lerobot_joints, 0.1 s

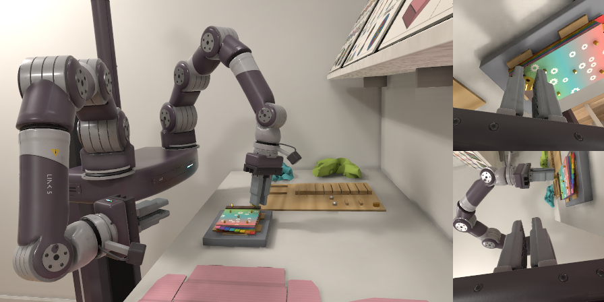R joints 64 46 35 80 -138 -106 -77, 291 -334 147, 26 97 2, 0 2 -100, 12. L joints -26 35 13 98 15 41 162, 393 -18 71, -17 -11 -98, -51 -84 18, 16. Torso joints 662. Base. Camera 658 -898 356, -36 92 -16, 93 36 -6
{"right_j1.pos": 64.4, "right_j2.pos": 45.5, "right_j3.pos": 35.0, "right_j4.pos": 80.0, "right_j5.pos": -137.6, "right_j6.pos": -105.5, "right_j7.pos": -77.0, "right_grip.pos": 12, "left_j1.pos": -26.2, "left_j2.pos": 35.0, "left_j3.pos": 12.8, "left_j4.pos": 98.5, "left_j5.pos": 15.2, "left_j6.pos": 40.8, "left_j7.pos": 162.3, "left_grip.pos": 17, "t1.pos": 662.1, "forward.pos": 0.0, "left.pos": 0.0, "turn_left.pos": 0.0}

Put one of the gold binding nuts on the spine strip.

{"right_j1.pos": 64.4, "right_j2.pos": 45.4, "right_j3.pos": 35.1, "right_j4.pos": 80.2, "right_j5.pos": -137.7, "right_j6.pos": -105.5, "right_j7.pos": -77.1, "right_grip.pos": 12, "left_j1.pos": -23.3, "left_j2.pos": 27.3, "left_j3.pos": 14.0, "left_j4.pos": 103.9, "left_j5.pos": 21.8, "left_j6.pos": 37.2, "left_j7.pos": 148.6, "left_grip.pos": 0, "t1.pos": 662.2, "forward.pos": 0.0, "left.pos": 0.0, "turn_left.pos": 0.0}
